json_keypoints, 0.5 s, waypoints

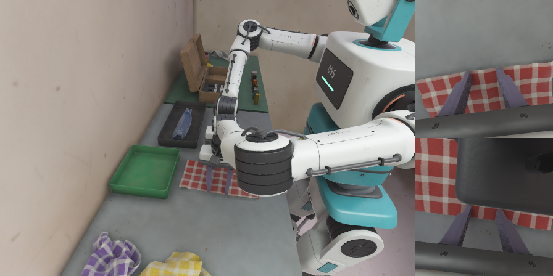R 405 -43 14, 0 0 -100, 100 -5 0, 50. L 409 70 15, 0 0 -100, 100 -5 0, 50. Base. Camera 408 623 624, 7 -81 -58, -99 -12 4
{"right": {"points": [405.4, -43.0, 134.2, 370.5, -41.4, 14.2, 440.0, -44.8, 14.2]}, "left": {"points": [409.2, 69.7, 135.0, 444.2, 68.0, 15.1, 374.6, 71.3, 15.0]}, "base": [0.0, 0.0, 0.000]}

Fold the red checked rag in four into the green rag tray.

{"right": {"points": [405.2, -43.1, 133.2, 376.3, -41.8, 13.2, 434.0, -44.6, 13.1]}, "left": {"points": [409.4, 69.8, 134.3, 437.9, 68.3, 14.3, 381.0, 71.0, 14.3]}, "base": [-0.2, 0.0, 0.001]}
